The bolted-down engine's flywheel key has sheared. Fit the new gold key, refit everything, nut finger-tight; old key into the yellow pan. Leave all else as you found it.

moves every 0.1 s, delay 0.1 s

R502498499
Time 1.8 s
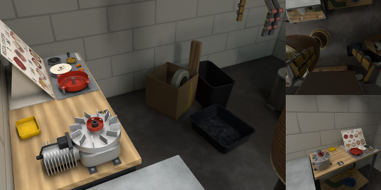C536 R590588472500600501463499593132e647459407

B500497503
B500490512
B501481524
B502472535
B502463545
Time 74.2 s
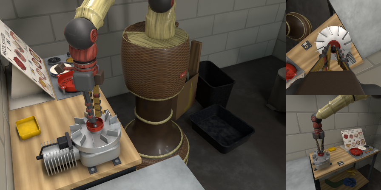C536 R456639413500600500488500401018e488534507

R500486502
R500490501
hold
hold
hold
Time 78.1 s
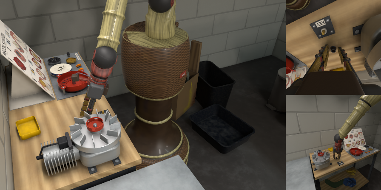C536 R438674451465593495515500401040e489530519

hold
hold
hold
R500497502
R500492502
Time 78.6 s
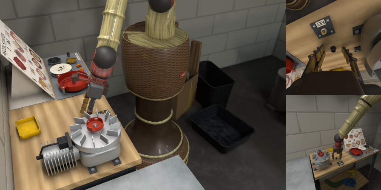C536 R438674451465593495515500401064e489530519

R500484501
R500473501
R500464501
R500456501
R500450501
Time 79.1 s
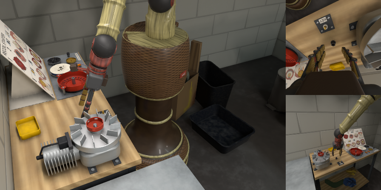C536 R439661451465593494515500401064e490524524

R499448501
R500449499501501500500
R503458491500507498500
R507469482498515495500
R511484474497523493500
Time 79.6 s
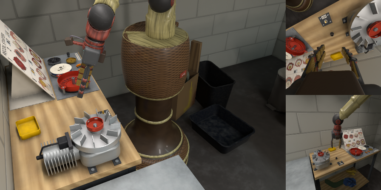C536 R440636449466594496508499400064e495512532

R514495468497528492500
R516500465496530491500
R516499466495530491500
R515498467495530491500
R515498466495530490500
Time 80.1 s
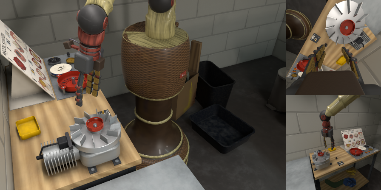C536 R448634431482598504456495411064e492521520

R515499466495530490500
R515501467495529491500
R512508474496523493500
R508516483497516496500
R504518493498508498500
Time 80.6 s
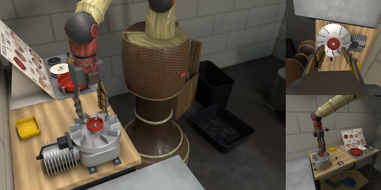C536 R455637414499600502418500443064e489532508

R501516499
R500513502
R500511502
hold
R500501501
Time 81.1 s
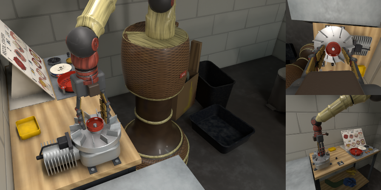C536 R456645412500600501416500447064e488537505

hold
hold
R500498502500500500483
hold
hold
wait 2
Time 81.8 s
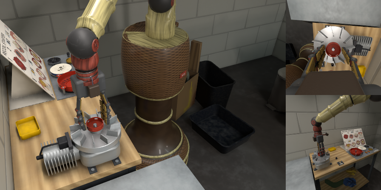C536 R456646412500600501416500446064e488537505

hold
hold
hold
hold
hold
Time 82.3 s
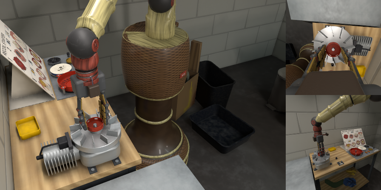C536 R456646412500600501416500446055e488537505

R500497502
R500492502
R499485501
R499477501
R498473503499502500500
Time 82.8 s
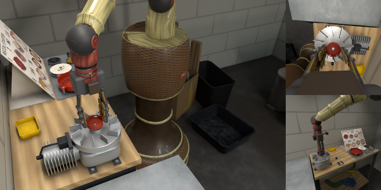C536 R456642412500600501416500446055e488536506

R490476507500511500500
R480484512500521500500
R472492515500528500500
R469496517500531500500
R469498518500532500500
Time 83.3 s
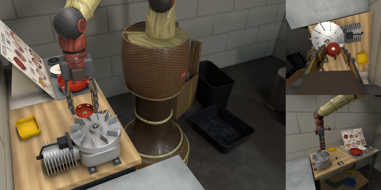C536 R446634417500600500403500478055e485532510

R470498517500532500500
R469498517501532501500
R469498517501533501500
R469498518500533501500
R469498518500532501500
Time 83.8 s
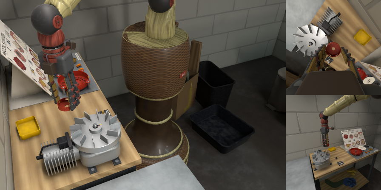C536 R429634425500600501408500538055e477532513

R472501516500532500500
R475508514500530500500
R483524510500519501500
R491540506
R498550503
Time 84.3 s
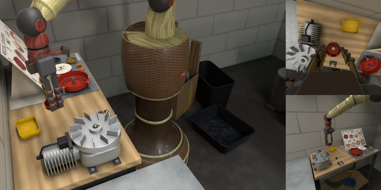C536 R416641432500600500436500577055e470535516

R500550502
R501548502
R500543502
R500533502
R501523502
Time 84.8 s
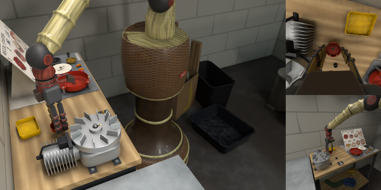C536 R416668432500600501435499576055e466547510

R501513501
R500508501
R500504502
R500500502
hold
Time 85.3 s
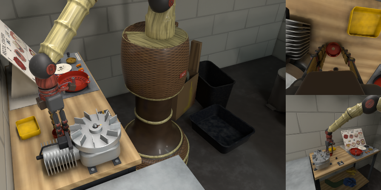C536 R416674432500600500435500576055e465551509

hold
R500498501500500499510
R500498501500500499509
hold
hold
hold
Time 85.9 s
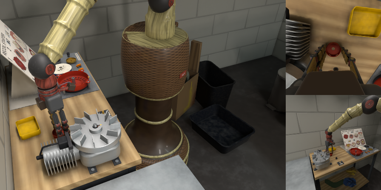C536 R416674432501600501435500576059e465552509

hold
hold
R500493502
R500486502
R500477501
